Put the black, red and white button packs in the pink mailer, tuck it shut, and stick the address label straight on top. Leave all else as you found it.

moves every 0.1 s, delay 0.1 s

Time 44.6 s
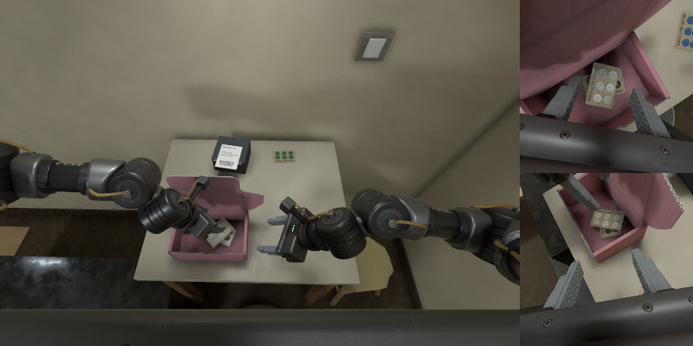C556 R503658308436573525536500593064e612614291 L468669324530591530570500429064e385589311 E500556

L500497500
hold
hold
B499500500
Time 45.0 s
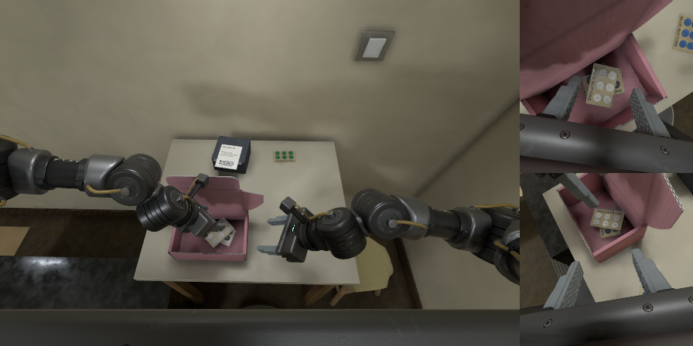C556 R503657308436573525536500593064e612614291 L468667324530591530570500429064e385587312 E500556

B491500501
B477500503
B462500504
B451500504
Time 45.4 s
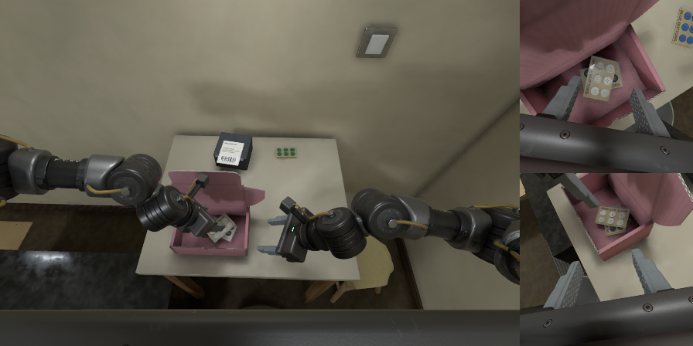C556 R503658307436573524536501593064e612614290 L468668323530591529570499429064e385587311 E500556

B446500505
B449500506
B457500506
B470500504
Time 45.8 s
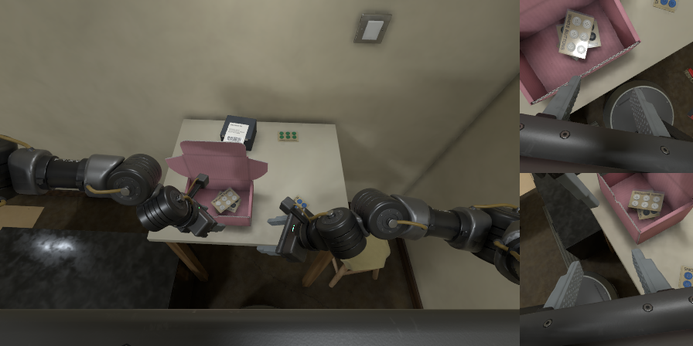C556 R503657309436573525536500593064e612614295 L468667325530591530570500429064e386588316 E500556

B486500502
hold
hold
hold
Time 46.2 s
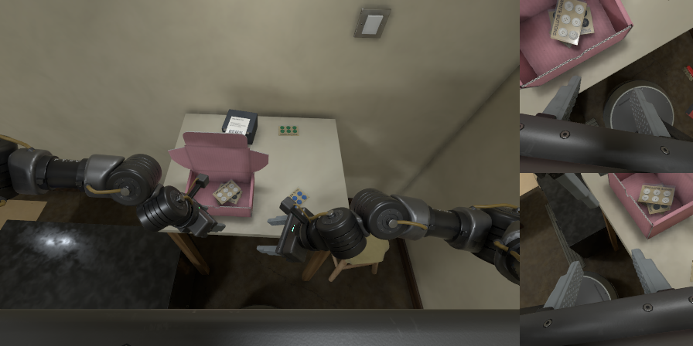C556 R503657308436573525536500593064e612614291 L468667324530591530570500429064e385587312 E500556

hold
hold
hold
hold
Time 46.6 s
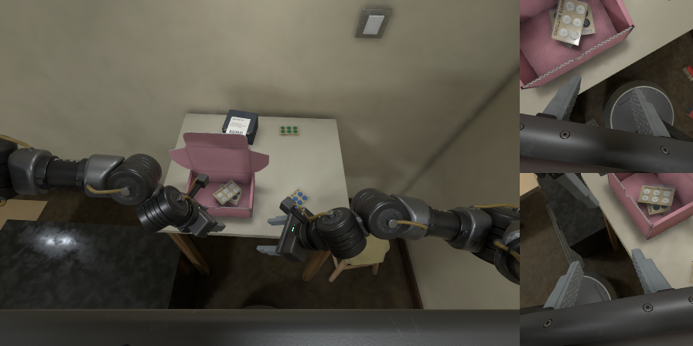C556 R503657308436573525536500593064e612614291 L468667324530591530570500429064e385587312 E500556

hold
R499498508501498499500 L496497506500503500500
R497495517502496498500 L490492513500506501500
R494492532503494496500 L481485523500510502500
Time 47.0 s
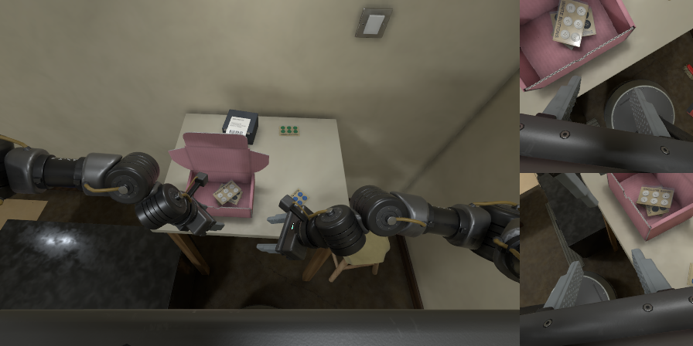C556 R502657310436573524534499594064e611613292 L467666325531591529568500427064e384587311 E500556

R491490543504492494500 L475481532500514502500
R491489551505491493500 L472478538500517502500
R491489552505490493500 L471478539500518502500
R493488553505490494500 L471477540500518503500
